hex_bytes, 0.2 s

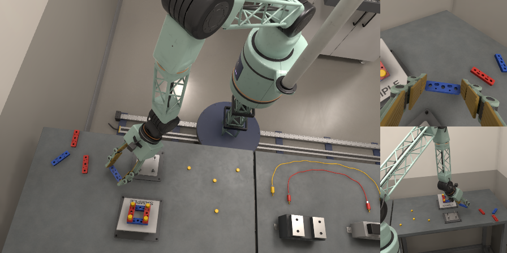R -170 1140 312, -53 75 -39, -61 -1 79, 81. Base. Camera 1226, 11 90 42, 99 -12 0

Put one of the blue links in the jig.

7527987449368016A0989800800800
